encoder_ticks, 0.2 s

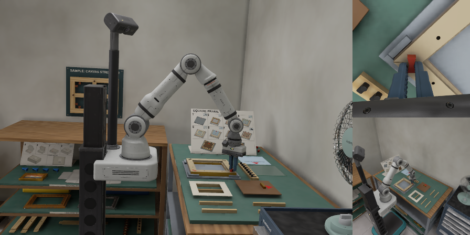R joints 6 33 113 2 33 -58, 552 -52 61, 3 1 -100, -77 64 -1, 10. Torso joints 525. Base. Camera 115 -1639 567, 8 98 -16, 100 -8 5
2121,2425,3331,2066,2420,1389,10,525,0,0,2048

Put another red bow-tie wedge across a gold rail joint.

2122,2426,3328,2064,2423,1389,0,525,0,0,2048
